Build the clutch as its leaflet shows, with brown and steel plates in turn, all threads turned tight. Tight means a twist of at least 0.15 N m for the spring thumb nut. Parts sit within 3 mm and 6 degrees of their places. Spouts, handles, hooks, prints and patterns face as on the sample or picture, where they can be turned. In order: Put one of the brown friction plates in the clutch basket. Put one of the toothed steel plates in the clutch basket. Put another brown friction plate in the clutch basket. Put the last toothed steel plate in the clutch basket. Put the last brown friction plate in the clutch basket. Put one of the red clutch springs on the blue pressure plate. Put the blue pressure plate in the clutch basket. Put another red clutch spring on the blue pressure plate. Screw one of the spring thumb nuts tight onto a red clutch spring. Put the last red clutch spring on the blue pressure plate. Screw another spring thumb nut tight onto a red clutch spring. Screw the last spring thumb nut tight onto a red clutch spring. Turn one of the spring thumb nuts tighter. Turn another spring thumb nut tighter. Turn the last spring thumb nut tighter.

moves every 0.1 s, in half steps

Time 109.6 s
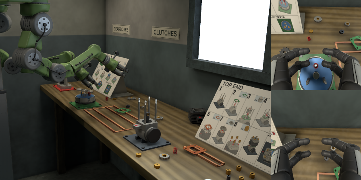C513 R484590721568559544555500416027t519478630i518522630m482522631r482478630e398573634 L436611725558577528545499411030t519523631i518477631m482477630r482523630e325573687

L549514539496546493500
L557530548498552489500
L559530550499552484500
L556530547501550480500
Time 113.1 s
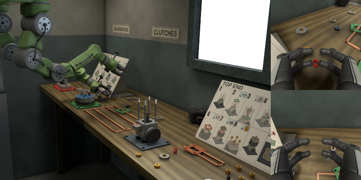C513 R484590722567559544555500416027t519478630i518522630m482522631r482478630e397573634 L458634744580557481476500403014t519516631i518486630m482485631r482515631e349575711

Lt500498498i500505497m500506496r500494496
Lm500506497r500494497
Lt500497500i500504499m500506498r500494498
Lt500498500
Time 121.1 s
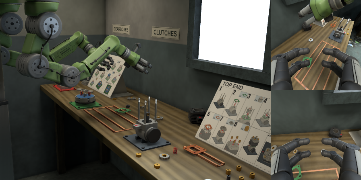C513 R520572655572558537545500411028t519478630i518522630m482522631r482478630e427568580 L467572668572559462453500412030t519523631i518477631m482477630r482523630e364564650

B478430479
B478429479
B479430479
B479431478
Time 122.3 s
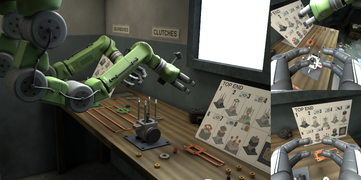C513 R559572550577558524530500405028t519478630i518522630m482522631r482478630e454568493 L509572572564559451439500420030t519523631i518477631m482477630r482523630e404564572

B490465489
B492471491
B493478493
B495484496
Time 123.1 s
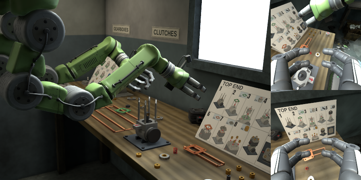C513 R564572530578558522527500404028t519478630i518522630m482522631r482478630e457568476 L514572554563559449437500422030t519523631i518477631m482477630r482523630e410564557

hold
hold
hold
R498478496 L500500472499498502500
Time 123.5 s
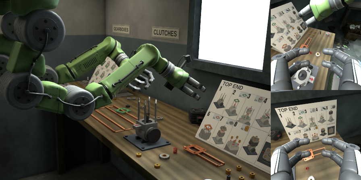C513 R564572530578558522527500404028t519478630i518522630m482522631r482478630e457568476 L514572554563559449437500422030t519523631i518477631m482477630r482523630e410564557

R498456499 L500506447496494507500
R497440501 L505520427496490516500
R497440501 L510536418497484526500
R498450499 L517550418499480534500
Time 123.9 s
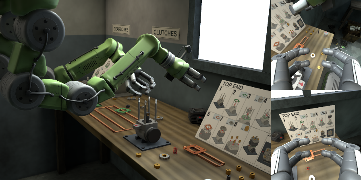C513 R563562530578558522527500404028t519478630i518522630m482522631r482478630e460564477 L516577541559564452443491418030t519523631i518477631m482477630r482523630e409565552

R500462500499500502500 L520560421500476539500
R498480499 L516564433502474540500
R498492499 L508568442502472540500
L497572457507470541500
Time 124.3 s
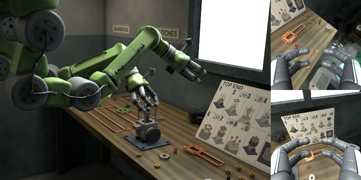C513 R564558530578559521527500404028t519478630i518522630m482522631r482478630e461561479 L519591527546580462463478410030t519523631i518477631m482477630r482523630e416562548

L486576471508468542500
L476580489513466542500
L466586503515464543500
L459588516518462540500
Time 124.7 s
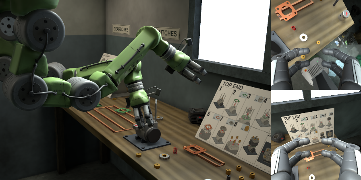C513 R564557530578559521527500404028t519478630i518522630m482522631r482478630e461561479 L514608524527594478493479402030t519523631i518477631m482477630r482523630e421560544

L457586523519462539500
L458576524520468534500
L464564523517472526500
L472548516514480520500
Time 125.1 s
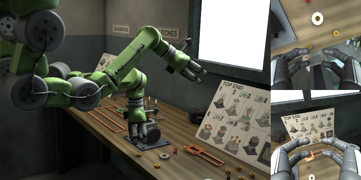C513 R564558530578559521527500404028t519478630i518522630m482522631r482478630e461561479 L506625529506600495520494402030t519523631i518477631m482477630r482523630e425559542

L478534510511486513500
L488516505506492506500
hold
hold
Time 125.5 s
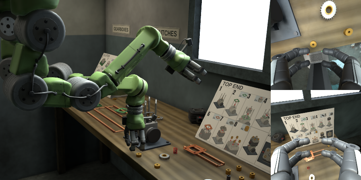C513 R564557530578559521527500404028t519478630i518522630m482522631r482478630e461561479 L503629531500600500527500404030t519523631i518477631m482477630r482523630e427560541

hold
hold
Re502498501 L500518507e505516503
L501538514
L498546515
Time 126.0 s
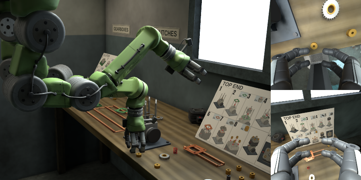C513 R564558530578559521527500404028t519478630i518522630m482522631r482478630e461561478 L504634532500600500527500404030t519523631i518477631m482477630r482523630e427562542

L499536509500500500500
L497532505
L497524501
L497514501
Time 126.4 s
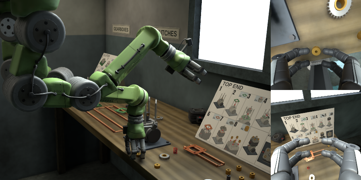C513 R564558530578559521527500404028t519478630i518522630m482522631r482478630e461561478 L504641533499600500527500404030t519523631i518477631m482477630r482523630e428564542

hold
hold
hold
Lt500497500i500503500m500503500r500497500
Lt500495500i500505500m500505500r500495500
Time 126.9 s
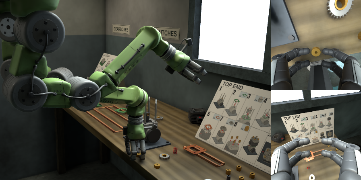C513 R564558530578559521527500404028t519478630i518522630m482522631r482478630e461561479 L504641533500600500527500404027t519522631i518479630m482478630r482522630e428565542

hold
Lt500497500i500505500m500505500r500495500
Lt500498500i500505500m500505500r500495500
Lt500498500i500505500m500505500r500495500
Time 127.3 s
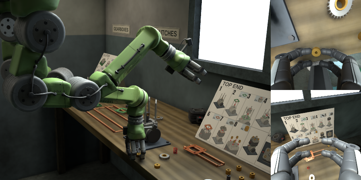C513 R564557530578559521527500404028t519478630i518522630m482522631r482478630e461561479 L504641533500600500527500404019t519518630i518483631m482484630r482516630e428565542

Lt500502500i500499500m500505500r500495500
Lm500505500r500495500
Lm500505500r500495500
Lm500505500r500495500
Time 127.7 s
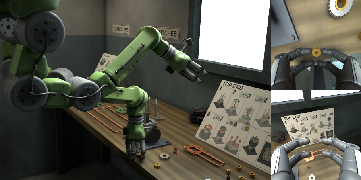C513 R564558530578559521527500404028t519478630i518522630m482522631r482478630e461561479 L504641533500600500527500404021t519519630i518483630m482490630r482510630e428565542

Lm500504500r500495500
Lm500504500r500495500
Lt500498500m500500501r500500501
Lt500494499i500506498m500505497r500495497
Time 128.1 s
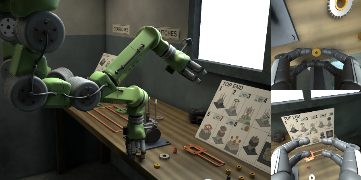C513 R564557530578559521527500404028t519478630i518522630m482522631r482478630e461561479 L504641533500600500527500404020t519519630i518482630m482493630r482507630e428565542

Lt500490497i500512495m500510494r500490494
Lt500489495i500515492m500514491r500487491
hold
Lt500490495i500515493r500487492
Lm500513492
hold
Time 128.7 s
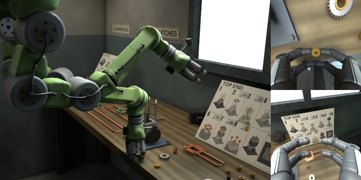C513 R564557530578559521527500404028t519478630i518522630m482522631r482478630e461561479 L504641533500600500527500404016t519516630i518484630m482494629r482506630e428565542

hold
L497490501
L497476501
L497452501
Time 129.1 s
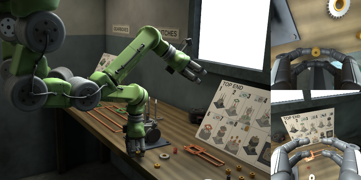C513 R564558530578559521527500404028t519478630i518522630m482522631r482478630e461561479 L503638533500600500527500404016t519516630i518484630m482494630r482506630e428564542

L493430500500504500500
L475410504500516500500
R496502500 L455402511500530500500
R491522504500496500500 L444408533499536502500
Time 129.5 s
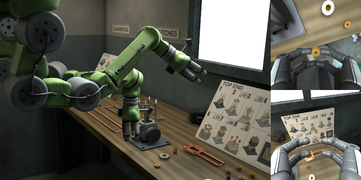C513 R564558530578559522527500404028t519478630i518522630m482522631r482478630e461561478 L498620535501600500513500401016t519516630i518484630m482494630r482506630e422559543

R485550510500494500500 L445420556499534502500
R479582516500490500500 L456440585499528502500
R476604521500488500500 L468458608501522503500
R475616523500486500500 L476470622501518503500
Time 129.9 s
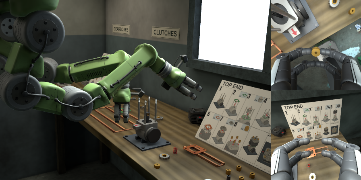C513 R560576534576559527534500406028t519478630i518522630m482522631r482478630e456568475 L490608553500600500495500400016t519516630i518484630m482494630r482506630e413556548

R474616522501486498500 L481474625502516501500
R472616521501486498500 L486480625502516501500
R472614521501486498500 L493484621502516501500
R472612521501486498500 L498490607500514500500
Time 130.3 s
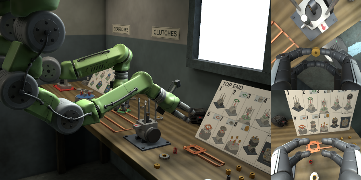C513 R554600539573559535543500410028t519478630i518522630m482522631r482478630e449577471 L488605578500600499483499401016t519516630i518484630m482494630r482506630e415555555

R475606520501486498500 L503496592502510501500
R478592515501488498500 L505500567502506501500
R481578512501490498500 L505500547503504499500
R485558510501492498500 L502500524
